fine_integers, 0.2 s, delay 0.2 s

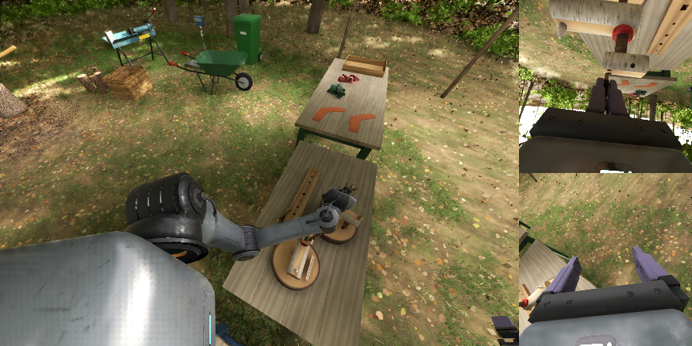R 735 -98 1172, 75 16 -64, 10 -99 -13, 94. L 623 401 1043, 65 41 -65, -54 84 -1, 10. Base. Head 80 52. Camera 175 75 1708, 11 61 -79, 98 -18 0
73471,-9815,117202,-27053,-605,-12509,9400,62275,40103,104251,-6486,21981,2864,1039,0,0,0,13947,9087

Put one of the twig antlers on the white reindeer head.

73181,-10022,117011,-27091,-616,-12473,9400,61928,39861,103950,-6486,21981,2864,43,19,3,-1,13942,9086
